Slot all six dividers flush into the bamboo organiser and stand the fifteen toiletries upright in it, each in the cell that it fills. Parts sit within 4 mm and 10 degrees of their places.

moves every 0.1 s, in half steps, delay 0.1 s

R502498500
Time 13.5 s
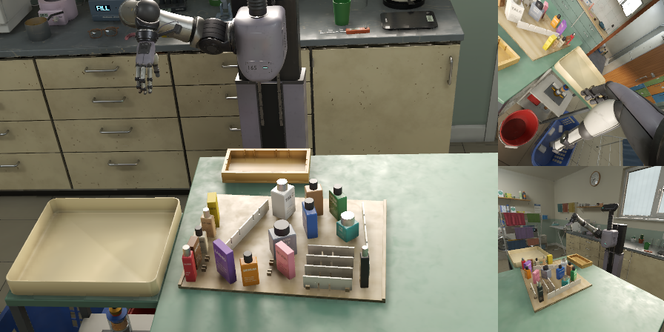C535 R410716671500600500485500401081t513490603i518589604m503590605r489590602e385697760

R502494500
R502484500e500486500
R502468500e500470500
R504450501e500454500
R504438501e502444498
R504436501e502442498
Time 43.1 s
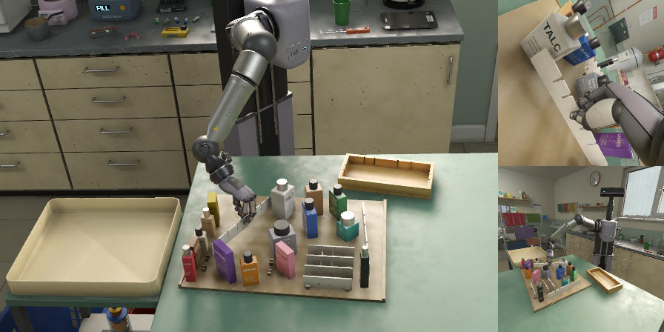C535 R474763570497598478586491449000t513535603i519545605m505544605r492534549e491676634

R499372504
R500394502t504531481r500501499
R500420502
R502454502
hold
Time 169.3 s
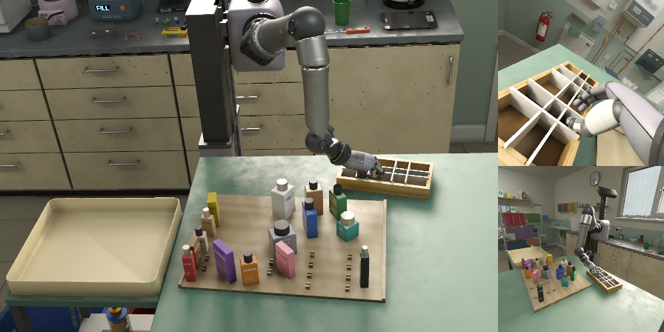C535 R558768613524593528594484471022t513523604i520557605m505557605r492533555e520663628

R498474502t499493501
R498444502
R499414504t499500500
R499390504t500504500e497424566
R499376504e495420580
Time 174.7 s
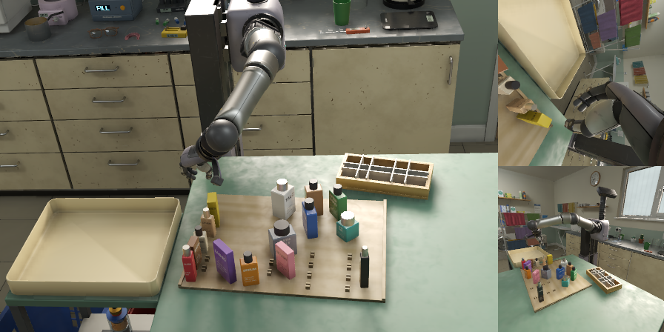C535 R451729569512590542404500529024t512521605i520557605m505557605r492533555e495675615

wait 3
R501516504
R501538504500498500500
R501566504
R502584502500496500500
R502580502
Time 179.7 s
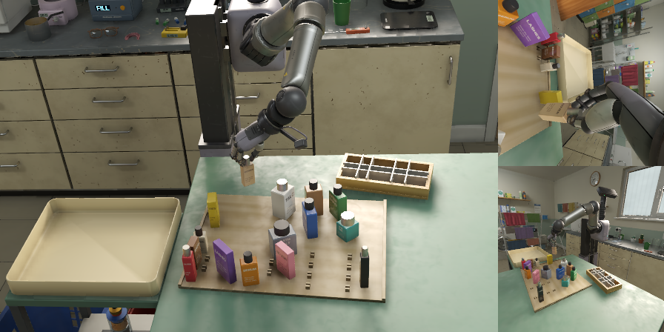C535 R482726580481590539410500456011t513527605i520551606m506551605r492534552e523653638

R639498555500406500500e543456624
R639498555500406500500
R639498555500408498500
R637498555500408498500
R635498554500408498500
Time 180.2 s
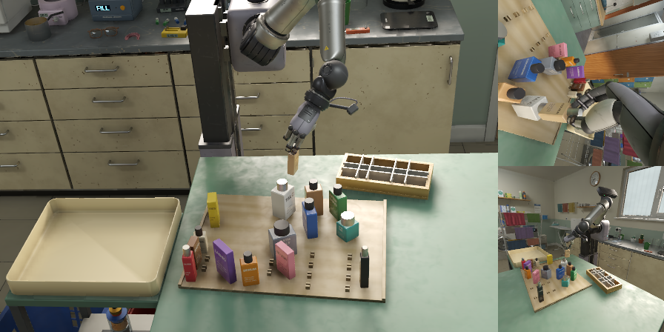C535 R511726590460590518459500409011t513527605i520551606m506551605r492534552e533644665

R633498554500406500500
R635498554500406500500
R635498554500406500500
R633498554502406498500
R631500554502406498500
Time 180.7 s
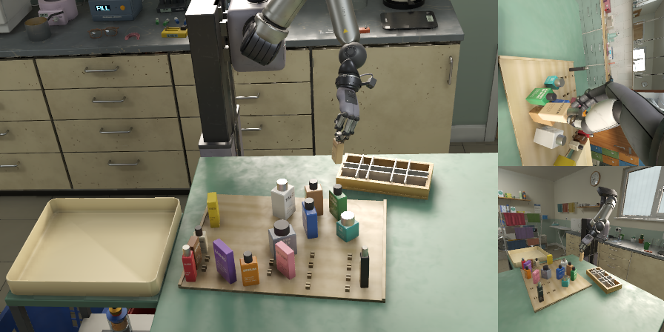C535 R540726600457590487528500404011t513527605i520551606m506551605r492534552e532641684

R631498552502406498500
R631504552500408498500
R631514552500408498500
R618542546500416498500
R597576538500430498500
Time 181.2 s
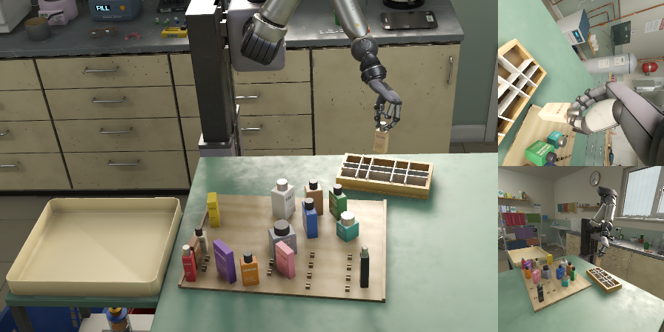C535 R569727611475590464583500444011t513527605i520551606m506550605r492534552e528638686

R567596525500450498500e585572502
R538596514500472500500e585580512
R517572507e563566512
R503540505500496500500t499504499m499498500e534538505
R498514502e514516502
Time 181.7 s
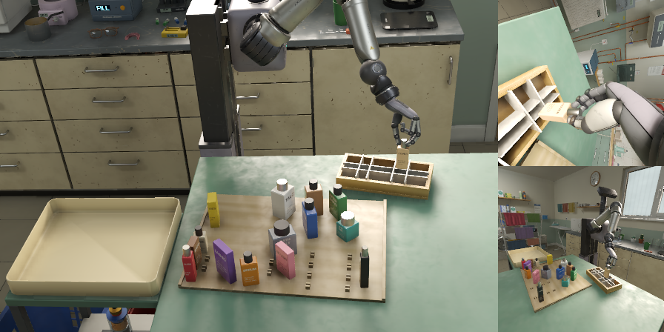C535 R581745615486590458595501470011t513527605i520551606m506551605r492534552e543651686

R498500502500500498500
R498498500
hold
hold
hold
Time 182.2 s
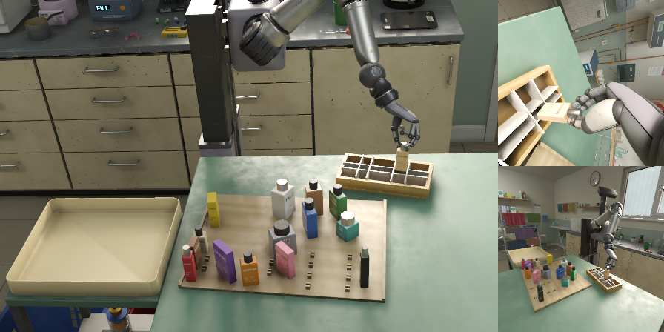C535 R581746615487590458595500470011t512528604i520551606m505551606r492534552e544653686

hold
R497498504
R495498503
hold
R498496502
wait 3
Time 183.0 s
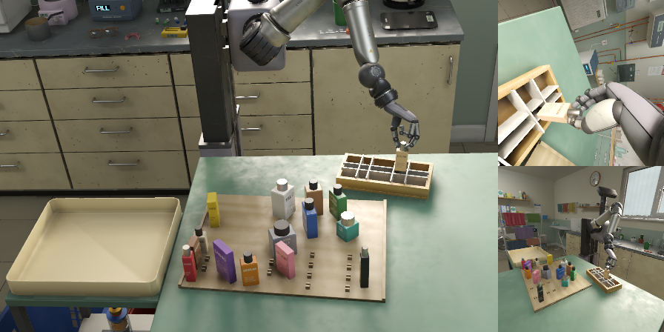C535 R580746615487590458595500470011t512528604i520551606m505551606r492534552e544652686

R498500500503510496500
R498502498506520491500
R498502500506520491500
hold
Rm500497498
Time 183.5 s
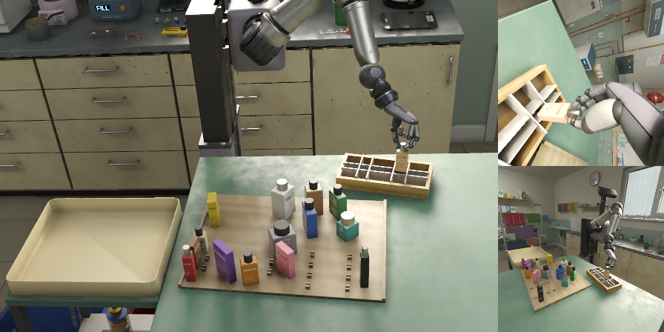C535 R580746614487592462592497461011t512528604i520551606m505551606r492534552e545653686

hold
R500498502
hold
hold
R499500504504498501500
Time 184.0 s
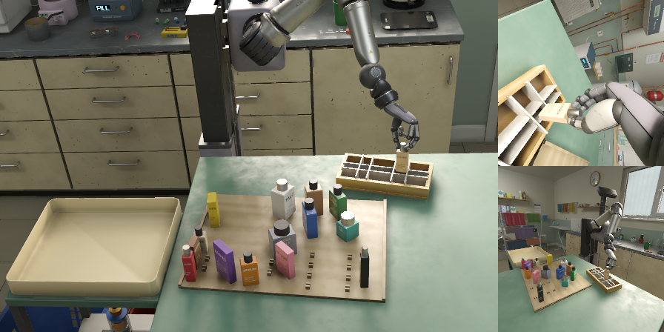C535 R580747614487592462592497461011t512527605i520551606m505550605r492534552e545653686

R497504504506498501500
R497508504
R498514502
R499520504
R499518504
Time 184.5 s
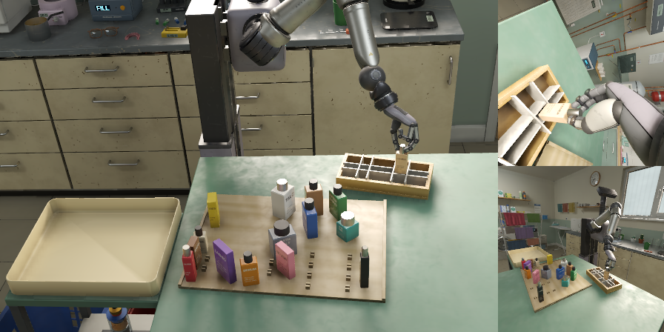C535 R580749615487593465592498461011t512527605i520551606m505550605r492534552e544653684

hold
hold
R498500502
hold
hold
R498510502
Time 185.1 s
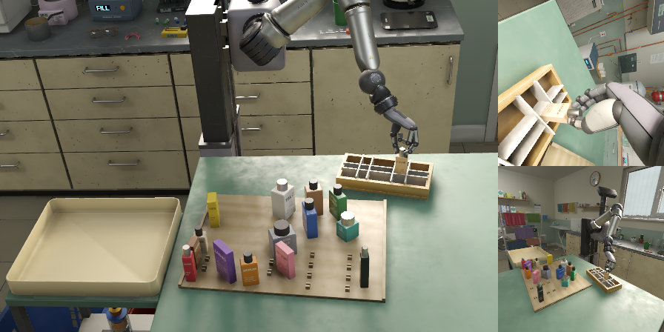C535 R580751615487593465592498461011t512527605i520551606m505550605r492534552e546655684

R498522502502500498500
R496532501
R496532501
R496522501
hold
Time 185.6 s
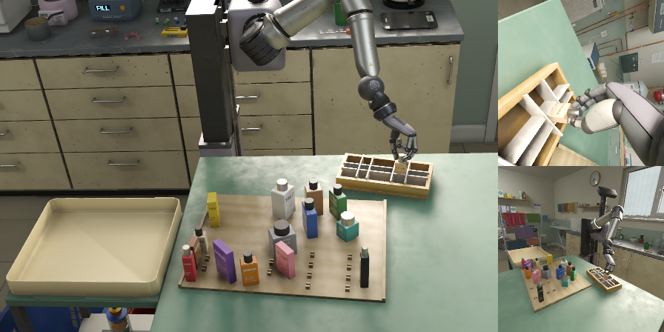C535 R580756615487593466592498461011t512527605i520551606m505550605r492534552e549659684

hold
Rm500498500
hold
hold
Rt500502500i500499500m500499500
Rt501500500i501500500m500500499
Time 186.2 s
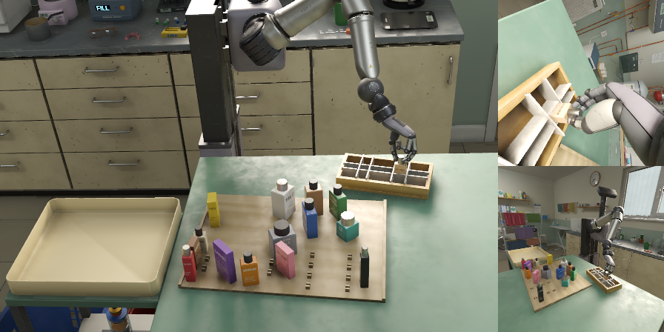C535 R580757615488593466592498461011t512527605i520551606m505551605r492534552e550660684

Rt500499500i500502500m500502500
Rt500497500i500503500m500503500
R500500502t500496500i500505500m500504500
Rt500492500i500509500m500507500r500500501
Ri500509500m500506500r500500502
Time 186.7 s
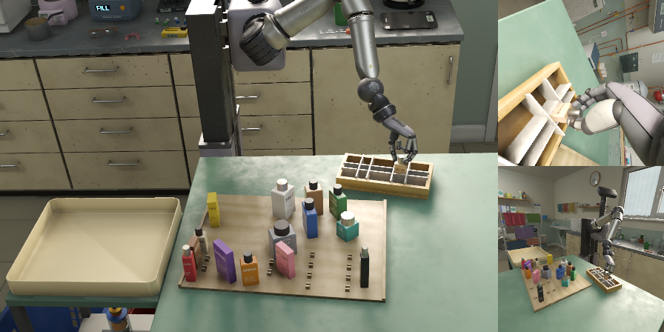C535 R579757615488593466592498461017t512524605i520553605m505554605r492534552e550660684

Ri500508500
Rt501499500i500503500r500499502
Ri500499500
R498486502r500500501
R496464499i500498500
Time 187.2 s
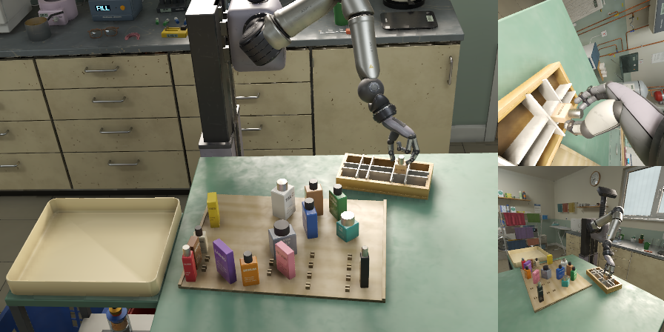C535 R580757615488593466592498461030t512518605i520562605m505560605r492534555e550660684

R482440485502512498500
R458418459505532497500
R429418428509554495500
R405432401511570494500
R391456387511582492500
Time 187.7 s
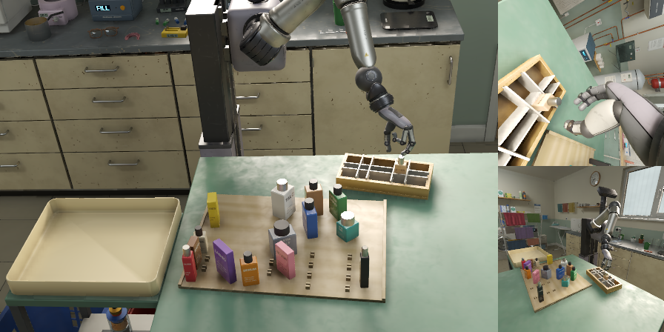C535 R574745609484594470585498448029t513519605i520560605m505560605r492534556e541649679

R384474380510588489500
R382486380508590487500
R382492380506590487500
R380496379504590487500
R378498379502590486500
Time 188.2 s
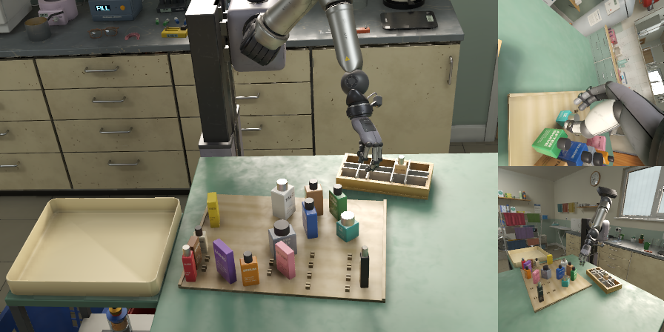C535 R550739584480597490538499407029t513519605i520560605m505560605r492534556e533645661

R378498379500588486500e471536406
R378498379498588486500e467544403
R378500381496590485500
R378502381494590485500
R379510383492588487500
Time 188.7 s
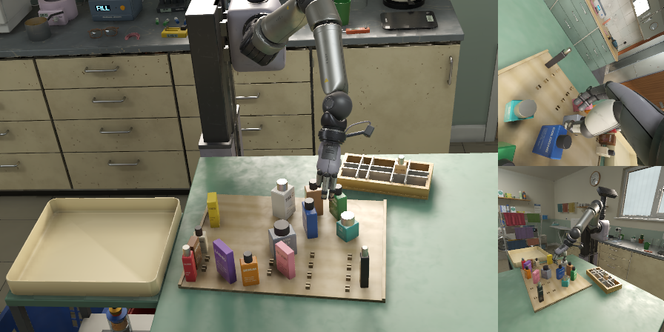C535 R524739558489599503472500404029t513519605i520560605m505560605r492534556e526653641

R383518386490586488500
R398532402489574490500
R423542427491556492500
R452540456495534495500
R477524480496518499500
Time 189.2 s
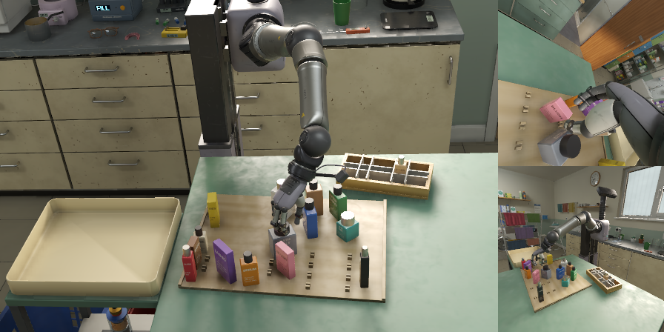C535 R501745535499600502423500436029t513519605i520560605m505560605r492534556e517674621

hold
hold
hold
hold
hold
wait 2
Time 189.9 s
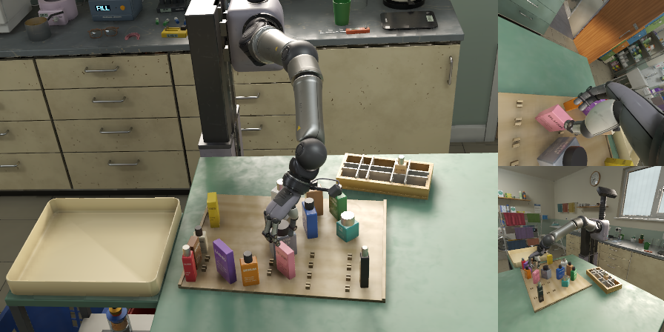C535 R498748532499600500418500442029t513519605i520560605m505560605r492534556e515680618

R502496502
hold
R502498502
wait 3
R499520504
R499540504
R499556504
R500554502
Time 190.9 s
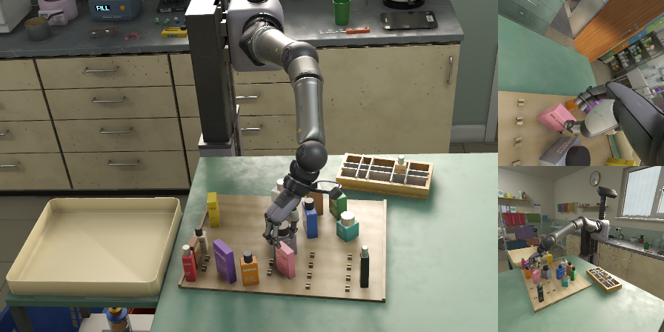C535 R499751532499600500418500442029t513519605i520560605m505560605r492534556e515681618

R500538502
hold
hold
R499498504
hold
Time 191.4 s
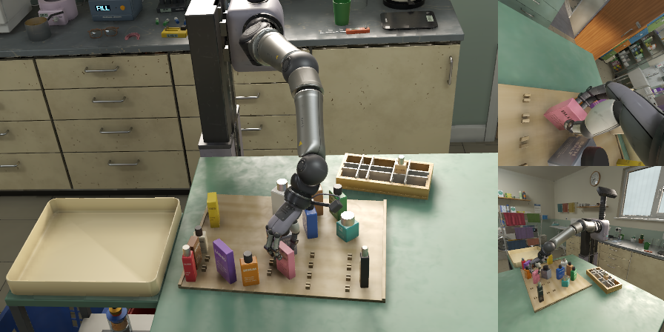C535 R499759532499600500418500442029t513519605i520560605m505560605r492534556e515686617

hold
Rt500506500i500495500m500495500
hold
Rt500506500i500494500m500495500
Rt500505500i500494500m500495500
Rt500505500i500494500m500495500
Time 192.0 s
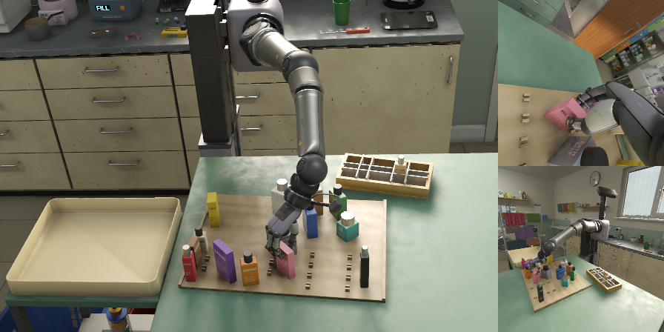C535 R499759532499600500418500442018t513524605i520555606m505555606r492534556e515686617

Rt500503499i500498499m500499499
Rt500506498i499498499m500499499r500500498
Ri499499499
Rr500500497
Ri500497499m500498499
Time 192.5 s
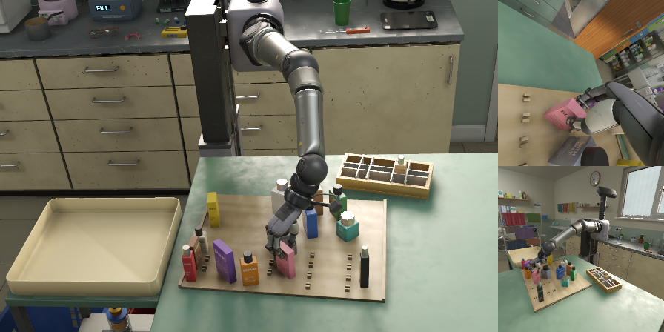C535 R499759532500600500418500442016t512525605i520554606m505554606r492534554e515686617

hold
hold
Rt501505499r500501499
hold
R500486502
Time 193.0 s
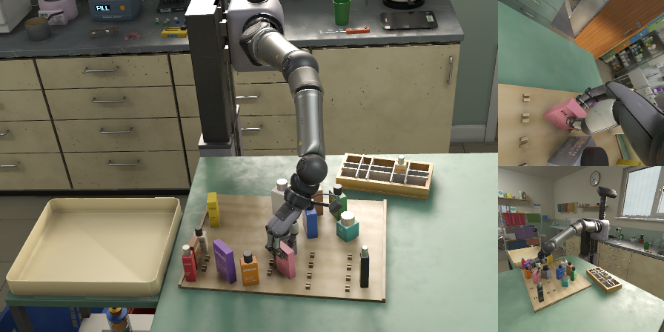C535 R499759532499600500418500442016t513525605i520554605m505554605r492535552e515686617

R500464502
R502438502
R501418504
R501406504
R501400506
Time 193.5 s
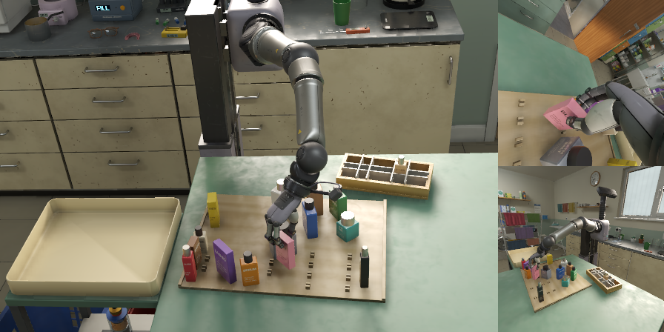C535 R499749532500600500419500442016t513525605i520554605m505554605r492535551e515681618

R512406514500498500500
R528418529500494500500
R553438547500490500500
R576464567500484500500
R600484585500480500500e559440574
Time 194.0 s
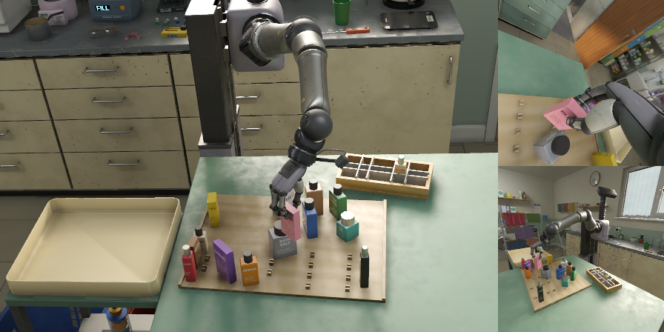C535 R504732537500600500421500439016t513525605i520554605m505554605r492535551e518668624

R614496599500478500500e563444583
R620498607500476500500
R624498609500476500500
R624498609500476500500
R624498609500476500500
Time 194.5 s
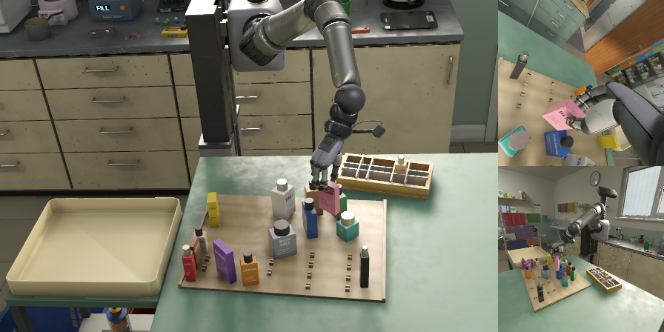C535 R529731558500600499432500426016t513525605i520553605m505554605r492535551e532656642

R624498609502476500500
R624498609502476500500
R624500609502474500500
R624500609502474500500
R622498609500474500500
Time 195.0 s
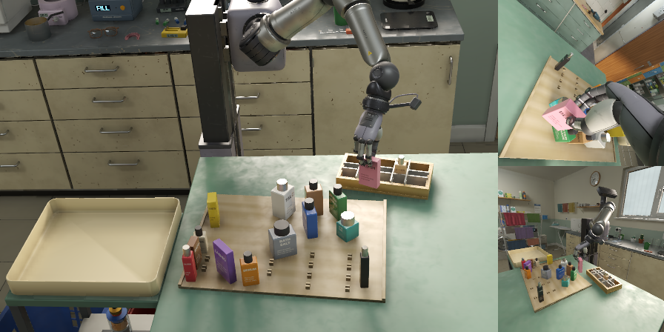C535 R556731581499600500447499415016t513525605i520553605m505554605r492535551e542653663

R622498607500476498500
R613498601500478498500
R601498589500480498500e511510546
R587504577502482500500
R574516567502484500500
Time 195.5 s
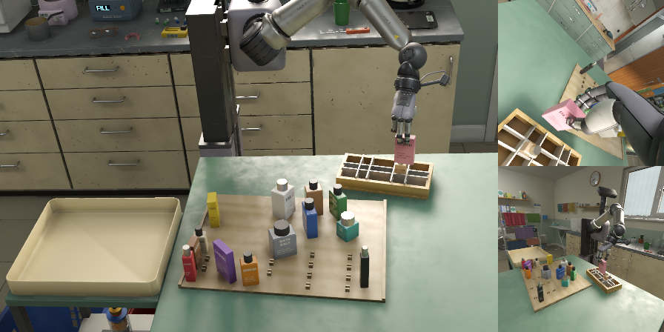C535 R580731602500600499462499408016t513525605i520553605m505554605r492535551e546655678

R558538552500488500500
R539562537
R521576522500496498500
R507574509
R499554504
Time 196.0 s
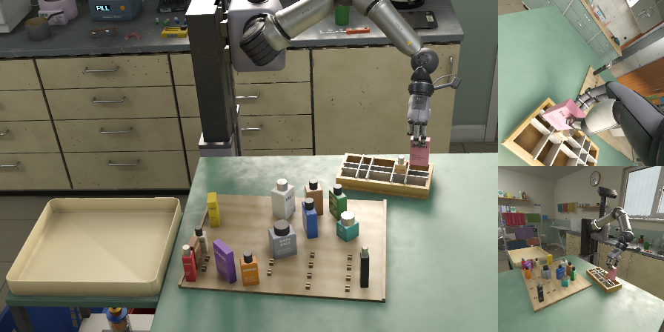C535 R591742611500600500469500405016t513525605i520553605m505554605r492535551e551662682

R498528502500500500500
hold
hold
R498498502
hold
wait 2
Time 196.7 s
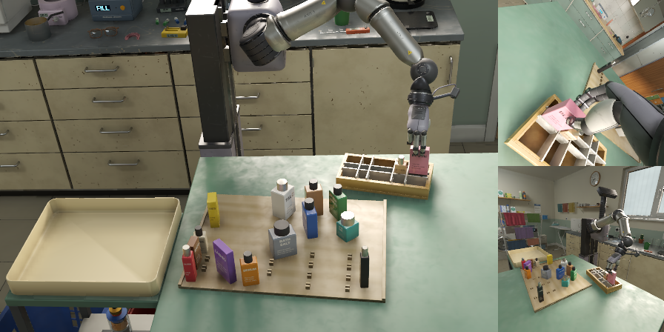C535 R591748610500600500469500405016t513525605i520553605m505554605r492535551e553666681

hold
R496498501
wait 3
R497496504
R495496503498502502500
R495502503
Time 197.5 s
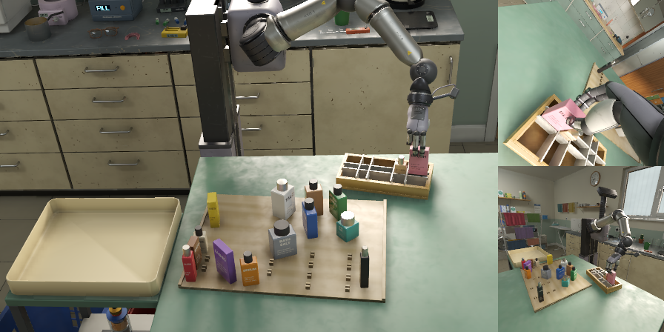C535 R590748610500600500469500405016t513525605i520553605m505554605r492535551e553666681

R496510501
R498518502500500500500
R498522502
hold
hold
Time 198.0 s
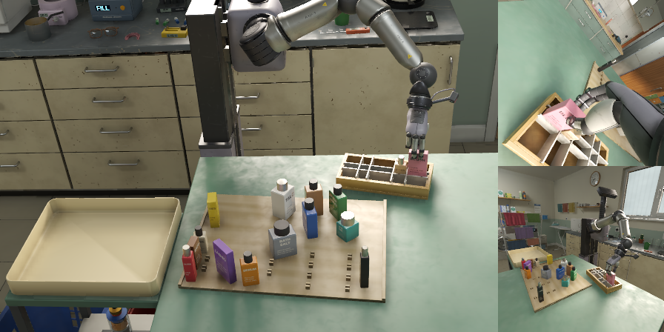C535 R590751610499600499468499405016t513525605i520553605m505554605r492535551e554667682

R500500502
hold
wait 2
R497510504
R497522504
R497532504
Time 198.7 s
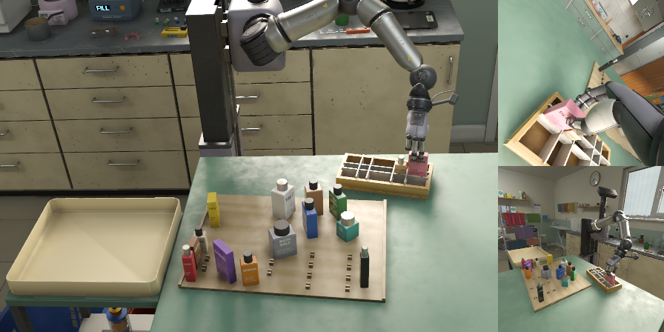C535 R590752610499600499468499405016t513525605i520553605m505554605r492535551e554668681

R500530502
R500520502
hold
R497500504
hold
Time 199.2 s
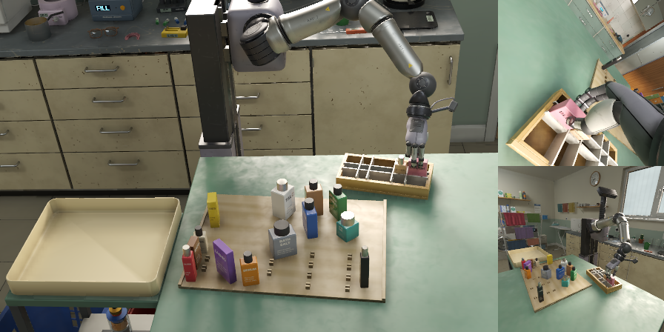C535 R590757610499600499468499405016t513525605i520553605m505554605r492535551e555672681

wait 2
Rt501503500i500499500m500499500
Rt500499500i500499500m500499500
Rt500498500i500502500m500502500
Rt500497500i500503500m500503500
R500500502t500497500i500504500m500505500
Rt500495500i500504500r500500501
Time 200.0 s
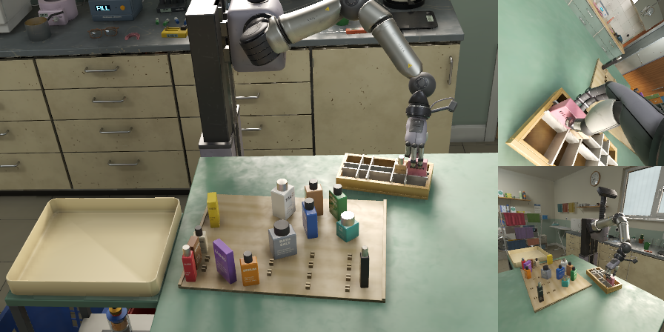C535 R590757611499600500468499405020t513523605i520555605m505556605r492535551e555672681

Rt500497500r500499502
Rm500501500r500499503
R498498502r500499503
hold
R498486502
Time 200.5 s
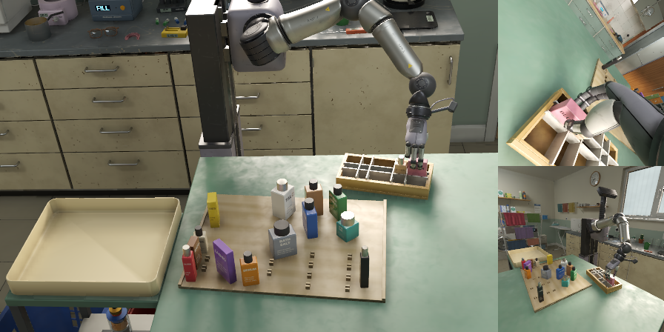C535 R590758611499600500468499405028t513519605i520559605m505559605r492534554e555672681

R496466501
R477440494500504500500
R446420483500510500500
R410418469500518500500
R377432456500524500500
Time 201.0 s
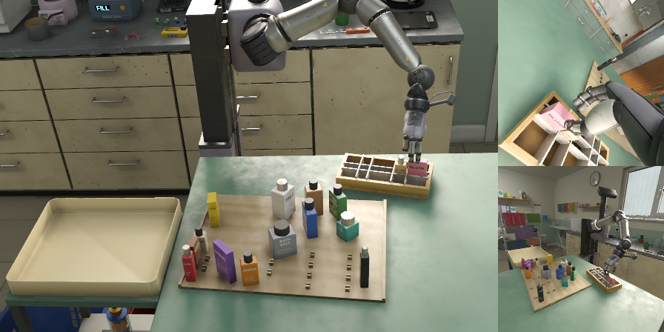C535 R587750609499600500466499406028t513519605i520559605m505559605r492534555e553666682

R358454449500528500500
R349474445500530500500
R347486445500530500500
R345492444500530500500e472470449
R345496444500530500500e473476441
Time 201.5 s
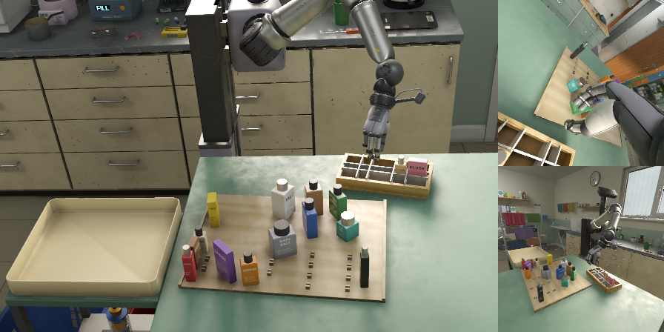C535 R558740598500600500448500414028t513519605i520559605m505559605r492534555e546655677

R345498444500530502500e472482435
R345498444500530502500
R345498444498530502500
R345498444498530500500
R345498444498530500500
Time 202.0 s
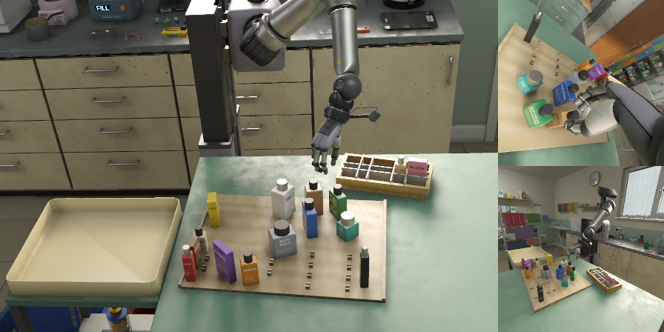C535 R525740586500600500431500428028t513519605i520559605m505559605r492534555e539650663

R347498445500530500500
R347498445500530502500
R347498445500528502500
R345500444498530502500
R345502444498530500500e417520414
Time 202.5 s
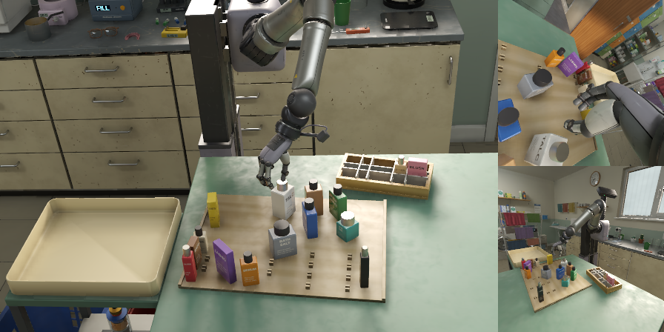C535 R492740573500600500417500445028t513519605i520559605m505559605r492534555e528651645

R345504444498530500500e411528415
R349510445500528500500e408538418
R352520448500528502500e409552422
R374532455500524502500e420560432
R406544467498518502500
